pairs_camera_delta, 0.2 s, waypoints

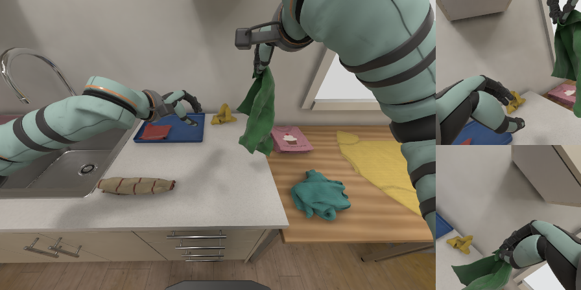R 95 -171 328, 0 38 93, 0 -93 38, 0, tips 14 38 103, 18 47 105, 4 45 104. L -61 -81 406, 55 42 73, -10 89 -44, 35, tips 12 -16 105, 18 -63 105, 3 -63 106. Base. Head 0 35. Camera 1365, 0 -73 -68

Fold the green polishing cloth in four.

R: position x=+0 y=+0 z=+0 thumb thumb_x=+2 thumb_y=+25 thumb_z=-14 index index_x=-2 index_y=-20 index_z=-10 middle middle_x=-1 middle_y=-8 middle_z=-4 | L: position x=+19 y=-12 z=-8 rotation rx=-2.1 ry=+3.8 rz=-4.0 thumb thumb_x=+0 thumb_y=+0 thumb_z=+0 index index_x=+0 index_y=+0 index_z=+0 middle middle_x=+0 middle_y=+1 middle_z=+0 | base forward=+0 left=+0 turn_left=+0.0
